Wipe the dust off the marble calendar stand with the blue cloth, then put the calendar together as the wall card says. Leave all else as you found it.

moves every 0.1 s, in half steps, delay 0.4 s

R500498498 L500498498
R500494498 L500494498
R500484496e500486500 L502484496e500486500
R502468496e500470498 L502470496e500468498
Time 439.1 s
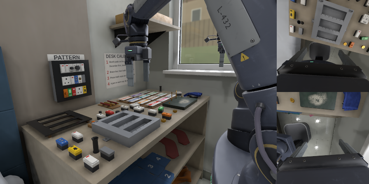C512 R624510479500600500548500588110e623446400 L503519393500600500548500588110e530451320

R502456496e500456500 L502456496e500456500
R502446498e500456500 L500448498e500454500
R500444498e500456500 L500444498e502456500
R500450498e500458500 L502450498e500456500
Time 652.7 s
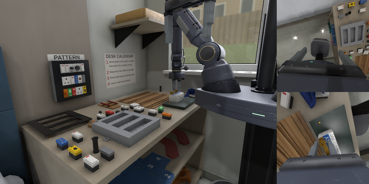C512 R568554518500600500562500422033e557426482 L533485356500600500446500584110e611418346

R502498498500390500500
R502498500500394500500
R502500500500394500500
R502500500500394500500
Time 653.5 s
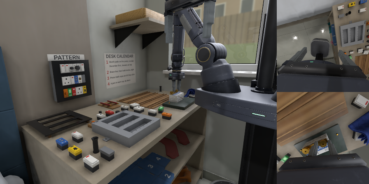C512 R568554518500600500581500559033e564425485 L533485356500600500446500584110e611418346

R502498500500392500500
R502500500500392500500
R502500500500392500484
R502498500498394500500
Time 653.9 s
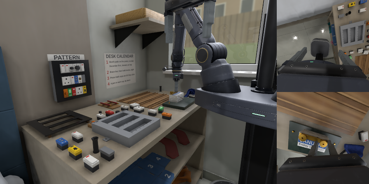C512 R569554518500600500516500599033e568424486 L533485356500600500446500584110e611418346

R502498500500402502500
R502498498500438502500
R502500498500476500500
hold
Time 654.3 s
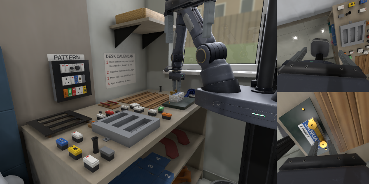C512 R568554518500600500443500582033e571424487 L533485356500600500446500584110e611418346

R502500498500500500492
hold
hold
R502500498500544500500
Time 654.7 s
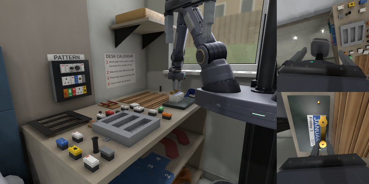C512 R568554518500600500416500555022e573423487 L533485356500600500446500584110e611418346

R502500498500586500500
R502500498500608500500
R504500498500608500500
R504500498500608500500
R504500496500606500500
R504500496500608500500e490502499
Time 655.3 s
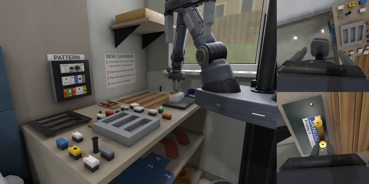C512 R568554518500600500436500577022e572423487 L533485356500600500446500584110e611418346

R504498496500610500500
R504498496500610500500
R504498496500608500500
R504498496500610500500
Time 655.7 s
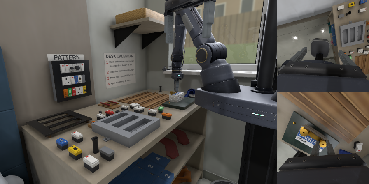C512 R568554518500600500506500600022e568424486 L533485356500600500446500584110e611418346

R502498496500608500500
R502498496498608500500
R502498496498606500500
R502498496500608500500
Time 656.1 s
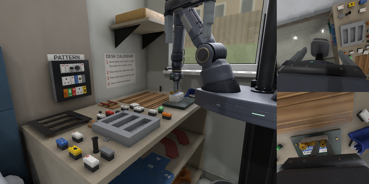C512 R568554518500600500575500566022e566424485 L533485356500600500446500584110e611418346

R502498496500608500500
R502498496500608500500
R502498496500606500500
R502498496500610500500
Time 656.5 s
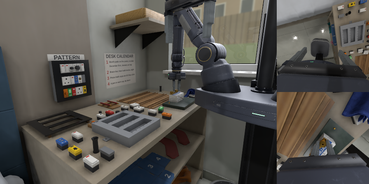C512 R569554518500600500600500495022e562425484 L533485356500600500446500584110e611418346

R502498496500604500500
R500498496500582500500
R500498496500556502500
R500498496500538502500
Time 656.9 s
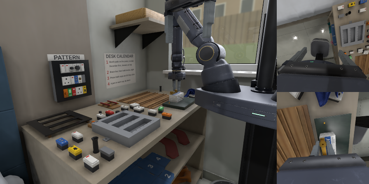C512 R569554518500600500569500427022e558426483 L533485356500600500446500584110e611418346

R500498496500536500500
R500498496500536500500
R500498496500540500511
R500498496500564502500e492504496
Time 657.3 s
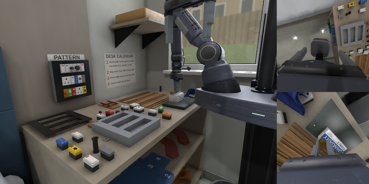C512 R569554518500600500517500401022e554428482 L533485356500600500446500584110e611418346

R500498496500584502500
R500498498500562500500
R502498500500518500500
R502498502500460500500
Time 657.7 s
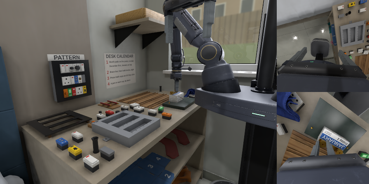C512 R569554518500600500490500400022e552428481 L534485356500600500446500584110e611418346

R504498500500418500500
R502498500500396500500
R504498500500392500500
R502498500500394502500
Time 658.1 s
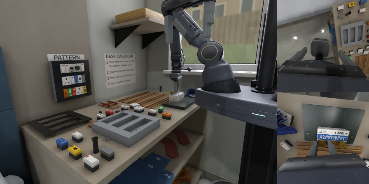C512 R568554518500600500453500412033e550429480 L533485356500600500446500584110e611418346

R502500500500392502500
R502500500500394500500
R502498500500394500500
R502498500500392500500
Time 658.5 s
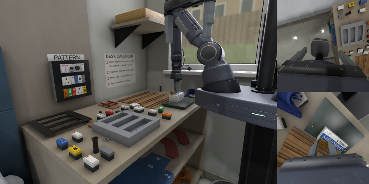C512 R569554518500600500517500401033e555427482 L533485356500600500446500584110e611418346

R504498500500392500500
R502498498500394500500
R502498498500394500500
R502500500500394500500
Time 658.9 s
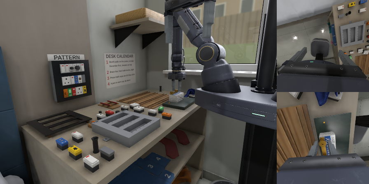C512 R568554518500600500581500441033e559426483 L533485356500600500446500584110e611418346

R502500500500392500500
R502498500500394500500
R504498498500394500500
R504498500500394500500
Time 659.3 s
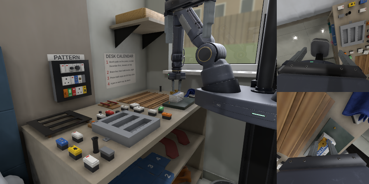C512 R568554518500600500599500514033e563425484 L533485356500600500446500584110e611418346

R502500500500392500500
R502498500500394500500
R502498498500392500500
R502498498500392500500
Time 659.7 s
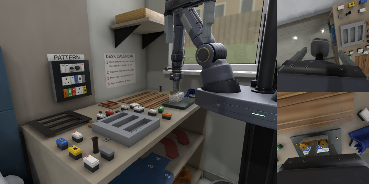C512 R568554518500600500561500579033e566424485 L533485356500600500446500584110e611418346

R502500500500392500483
R502500500500392500500
R502498500498400500500
R502498498498436500500
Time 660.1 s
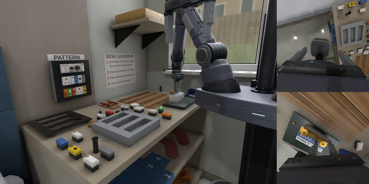C512 R568554518500600500489500599033e569424486 L533485356500600500446500584110e611418346

R504498498500482502500
R504498498500538502500
R504498498500582500500
R504498498500606498492
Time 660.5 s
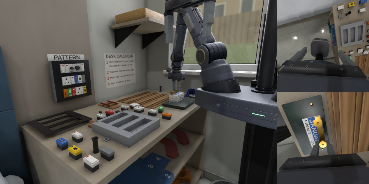C512 R568554518500600500423500564023e572424487 L533485356500600500446500584110e611418346

R504498498500610498500
R504498498500608500500
R504498498500608500500
R504498496498610500500
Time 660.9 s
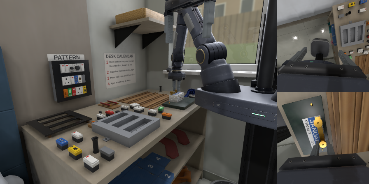C512 R568554518500600500435500576022e572424487 L533485356500600500446500584110e611418346

R504498496498610500500
R504498496500610500500
R504498496500606500500
R504498496498582500500
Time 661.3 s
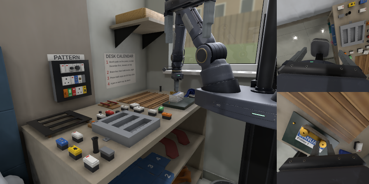C512 R568554518500600500507500600022e568424486 L533485356500600500446500584110e611418346

R504498496498554500500
R504498494498542500500e500500500
R504498494498538500500
R504498494498538500500
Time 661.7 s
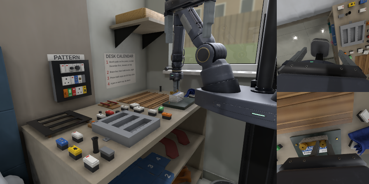C512 R568554518500600501574500567022e565424485 L533485356500600500446500584110e611418346

R504498494498542500500
R502498494498566500500
R502498494498592500500
R502498494498608500500
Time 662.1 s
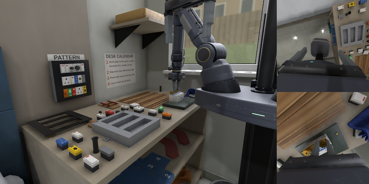C512 R568554518500600501592500540022e564425485 L533485356500600500446500584110e611418346

R502498494500610500500
R502498494500610500500
R502498494498610502500
R500498494498610502500
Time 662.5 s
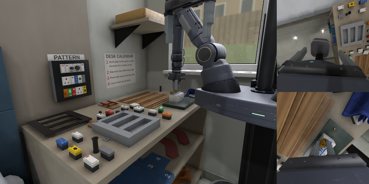C512 R569554518500600500600500496022e562425484 L533485356500600500446500584110e611418346

R500498496500604500500
R500496496500580500500
R500496496500554500500
R500496496500540502500
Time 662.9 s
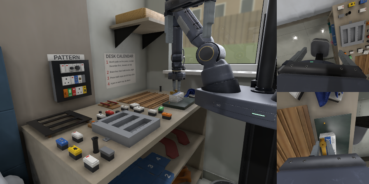C512 R569554518500600500568500427022e558426483 L533485356500600500446500584110e611418346

R500496496500536502500
R500496496500538502500
R500496496500542500511
R500496496500566500500
